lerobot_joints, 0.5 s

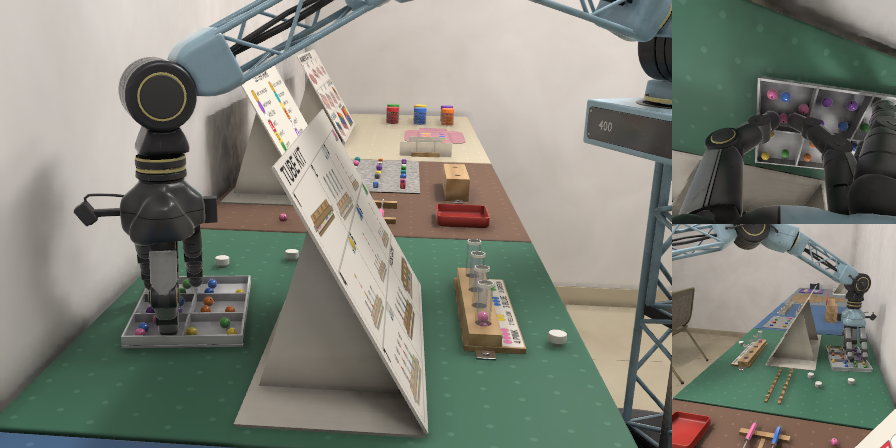R joints -14 71 -13 49 15 62 102, 957 135 28, -1 1 -100, -18 -98 -1, 8, tips 0 -17 176, 30 116 164, 0 14 178, -30 118 163. Torso joints 498. Base. Camera 1054 1055 402, -31 -91 -27, -95 32 1
{"j1.pos": -13.7, "j2.pos": 70.6, "j3.pos": -13.4, "j4.pos": 48.7, "j5.pos": 15.0, "j6.pos": 62.3, "j7.pos": 102.2, "grip.pos": 6, "thumb_x.pos": 0.0, "thumb_y.pos": -17.3, "thumb_z.pos": 175.8, "index_x.pos": 30.3, "index_y.pos": 116.3, "index_z.pos": 164.2, "middle_x.pos": 0.0, "middle_y.pos": 14.4, "middle_z.pos": 178.0, "ring_x.pos": -30.3, "ring_y.pos": 118.2, "ring_z.pos": 162.7, "t1.pos": 497.9, "forward.pos": 0.0, "left.pos": 0.0, "turn_left.pos": 0.0}

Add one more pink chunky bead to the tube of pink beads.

{"j1.pos": -13.8, "j2.pos": 69.7, "j3.pos": -13.7, "j4.pos": 49.2, "j5.pos": 14.8, "j6.pos": 62.8, "j7.pos": 102.4, "grip.pos": 0, "thumb_x.pos": 0.0, "thumb_y.pos": -15.3, "thumb_z.pos": 175.2, "index_x.pos": 30.3, "index_y.pos": 115.6, "index_z.pos": 163.6, "middle_x.pos": 0.0, "middle_y.pos": 11.0, "middle_z.pos": 176.6, "ring_x.pos": -30.3, "ring_y.pos": 120.0, "ring_z.pos": 161.0, "t1.pos": 497.9, "forward.pos": 0.2, "left.pos": 0.0, "turn_left.pos": 0.0}
